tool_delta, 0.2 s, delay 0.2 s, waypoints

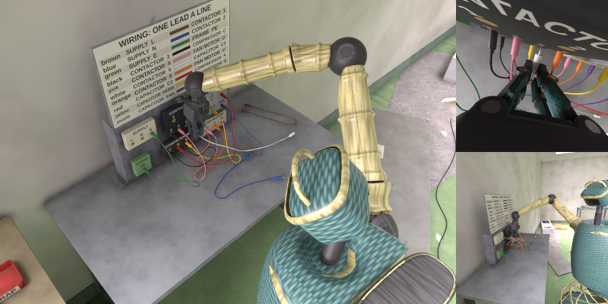R -125 1030 1115, -9 99 10, 74 0 67, 10. Base. Camera 1193, 0 72 70, 100 0 0

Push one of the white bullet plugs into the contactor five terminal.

R496499499500502500490 B500500501
